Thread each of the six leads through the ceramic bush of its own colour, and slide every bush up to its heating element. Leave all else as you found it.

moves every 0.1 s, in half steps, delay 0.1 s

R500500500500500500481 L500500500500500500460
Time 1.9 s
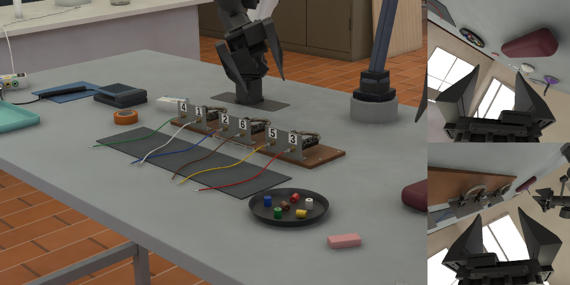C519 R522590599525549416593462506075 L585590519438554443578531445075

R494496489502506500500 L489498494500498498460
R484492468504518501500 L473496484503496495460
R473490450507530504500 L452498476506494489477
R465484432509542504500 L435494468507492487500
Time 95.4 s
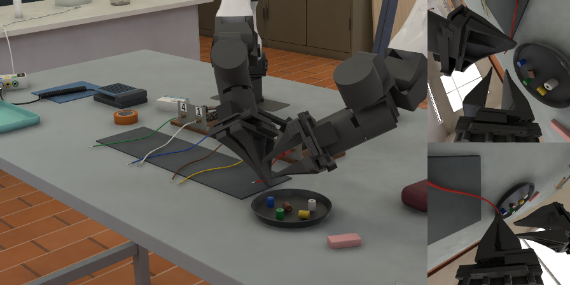C519 R518607514506571429577452459000 L516597507409541503534578447025

R449488532524558523500 L525524505482536476500
R448508536528556524500 L524528503482536476500
R450512535528556524500 L525532499482536476500
R452514537528558524500 L525536497482534476500
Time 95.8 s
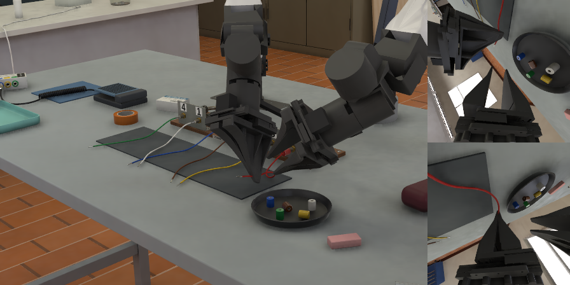C519 R513607518484577438569464437000 L517597506413549511530568433025

R456518538530560524500 L524538495481534474500
R455526542531560527500 L522538492479534473500
R456532548535560528500 L520536490477534473500
R454532556537560528500 L520536492475534472500
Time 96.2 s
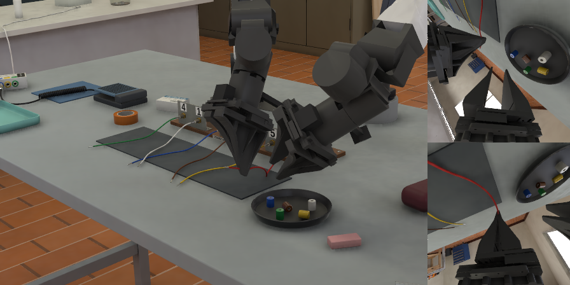C519 R508606520463579452554476419000 L518599504420557516525558422025

R454530558537560528500 L524538493475534472500
R456530558535560528500 L526538493475534472500
R462540556531554527500 L526536493477534473500
R473550554530546524518 L524534495477534473500
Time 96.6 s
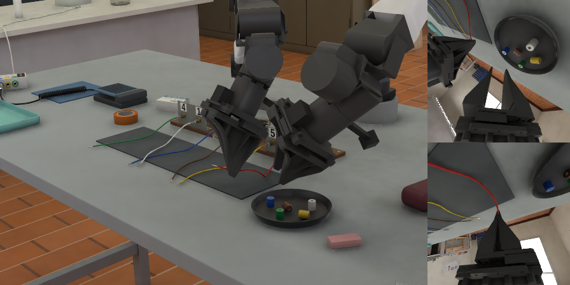C519 R503608522446579472533489406000 L519601502427566519518546413025

R482550549527534520500 L521532496477536473500
L521530498477536473500
L521530498477536473500
R493506523511506504500 L523532498477536473500
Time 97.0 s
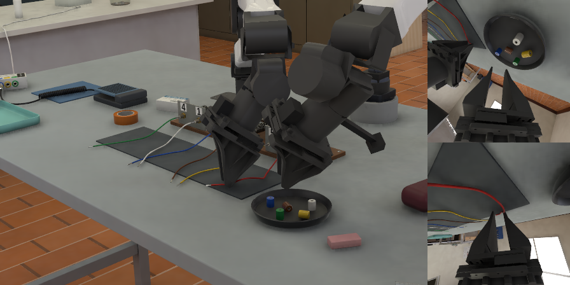C519 R501612527439578485521498402018 L520602500435573521508534406025

R491472514507496495500 L525532497477536473500
R488438508505486485500 L524530495477536473500
R486438507505474476500 L524528493477536473500
R481446513506466469500 L522528490477536475500
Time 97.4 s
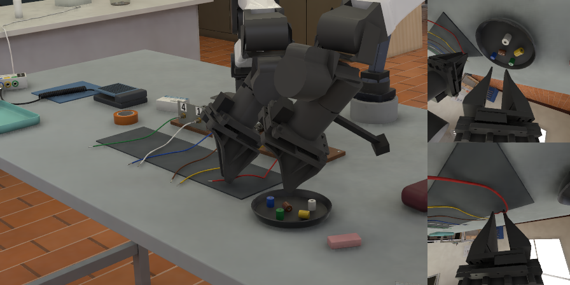C519 R500610528441580487524502403018 L522603499444580521497523403025

R475454522507460465500 L522528490477536475500
R474464527508456463538 L522528490477536475500
R479472524508452461500 L521528488475536474500
R483478525508450461500 L519526487475538474500
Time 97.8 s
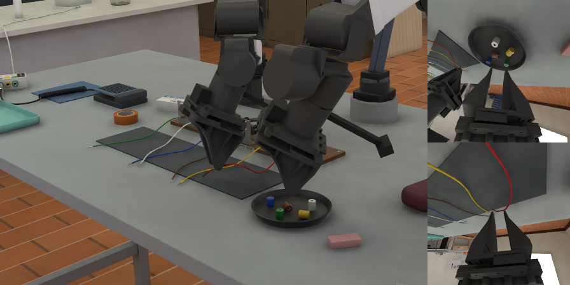C519 R494607534456589486538504407043 L523605497453586519484513402025

R486478530510448459500 L519524487475538474500
R486478538514450460500 L519522487477536475500
R486488538516454462500 L518522489478534475500
R491500537517460465500 L518520491482528478500
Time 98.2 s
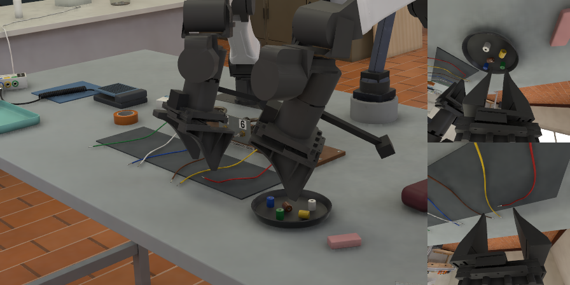C519 R490608538474596487555503416056 L524606495463592515470503405025

R499500526514468472500 L516520493486522481500
R505506517
hold
R511522515512490490500
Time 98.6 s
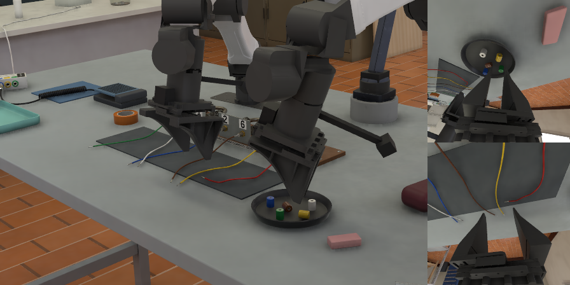C519 R488606541484598486564500423056 L526606494468594512464500407025

L502514500
hold
hold
hold
hold
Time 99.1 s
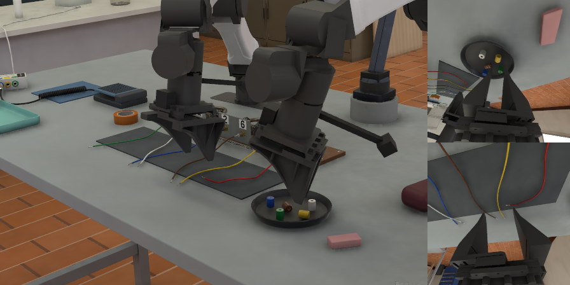C519 R489607541485598488565500424056 L526606494469594511463499407025

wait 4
R493510493498504502462 L497508504500504500500
R481506482490510508500 L493504503498504508500
R476516479488514510500 L496506501498504510500
R474528478488514510500 L498512500
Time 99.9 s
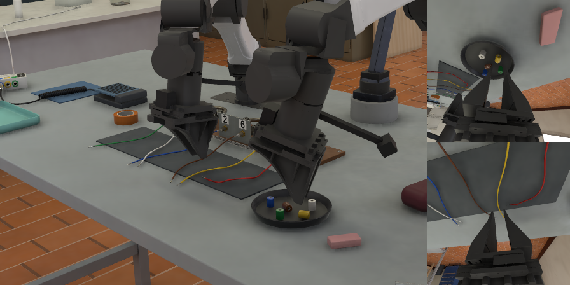C519 R488608541484598487564500423018 L526608494469594512463500407025

R475530483 L495502497498502512500
R476524485490510508500 L485494493
R480524486493508507500 L485502495497502514500
R484528489 L490516498498502510500
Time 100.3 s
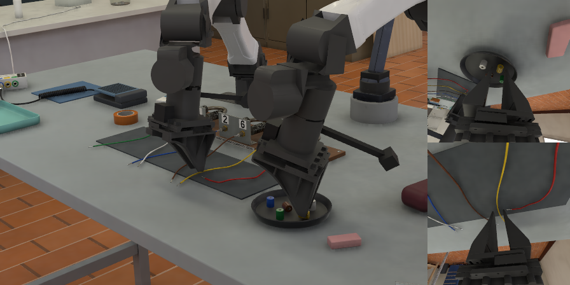C519 R487613540482598487561501421018 L527613494470594513463501407025

R487528491497506504500 L492524498501502506500
R489532496 L493528496501502504500
R491530496 L495528497
L495528497
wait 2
R489530496499504504482 L493512494499502504484
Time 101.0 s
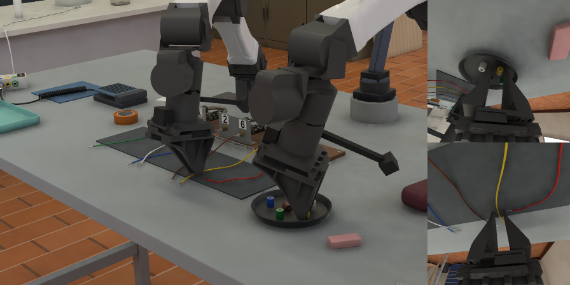C519 R487614540482597487561500421018 L527614494469594513463501407025

L493500494497500504500
L493498494
L493498494
hold
